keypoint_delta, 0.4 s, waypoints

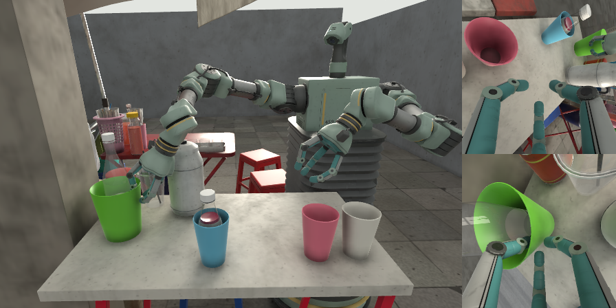R -258 341 663, -52 86 -1, 86 52 1, 21, tips 0 -20 146, 15 9 146, -15 9 146. L 198 278 658, -66 74 -15, -72 -67 -15, 40, tips 0 28 147, 24 -14 146, -24 -14 146. Camera 459, -1 32 95, 100 2 0

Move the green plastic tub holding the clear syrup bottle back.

R501481501494497499505504499t500498500i504502501m497502500 L500500500497497499503503500t500500500i500500500m500500500
